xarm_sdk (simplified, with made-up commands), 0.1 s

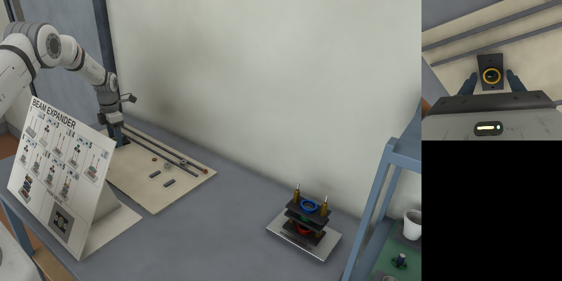R 635 392 30, 0 0 -100, -22 -98 0, 67. Base. Camera 93 -557 629, 65 57 -51, 66 -75 0
arm.set_servo_cartesian([635.5, 391.7, 30.3, -180.0, -0.3, -12.7])
arm.set_gripper_position(520)
base.move(0.0, 0.0, 0.0)

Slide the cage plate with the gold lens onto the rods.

arm.set_servo_cartesian([635.7, 391.7, 23.2, -180.0, -0.3, -12.7])
